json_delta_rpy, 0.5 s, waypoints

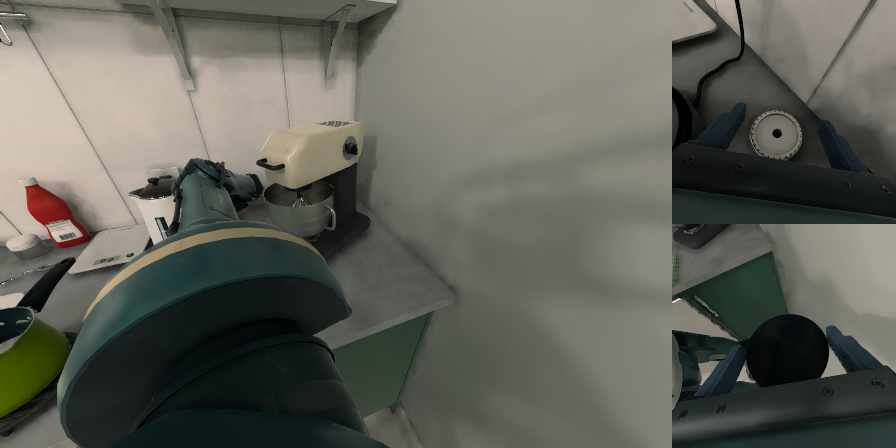R 319 -239 168, 29 73 -61, 93 -37 0, 100. L 48 933 52, -47 67 -58, 82 57 -2, 90. Base. Head 62 33. Camera 71 79 460, 39 74 -54, 88 -47 0

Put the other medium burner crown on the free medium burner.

{"right": {"position": {"x": -0.1, "y": 0.0, "z": 0.4}, "grip": 0.82}, "left": {"position": {"x": -4.3, "y": -1.0, "z": -35.4}, "rotation": {"roll": 0.3, "pitch": -0.1, "yaw": -0.3}}}
